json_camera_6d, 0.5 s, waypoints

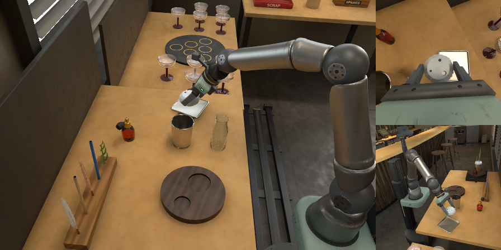R 6 -108 1164, -57 45 69, 37 -61 70, 74. Base. Camera 1653, 4 -74 -67
{"arm": {"position": [0.006, -0.108, 1.164], "rotation": [-0.734, -0.653, -0.185, 0.368, -0.612, 0.700], "gripper": 0.074}, "base": [0.000, 0.000, 0.000]}

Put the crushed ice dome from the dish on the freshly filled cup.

{"arm": {"position": [-0.002, -0.093, 1.057], "rotation": [-0.731, -0.658, -0.182, 0.377, -0.611, 0.696], "gripper": 0.072}, "base": [0.000, 0.000, 0.000]}
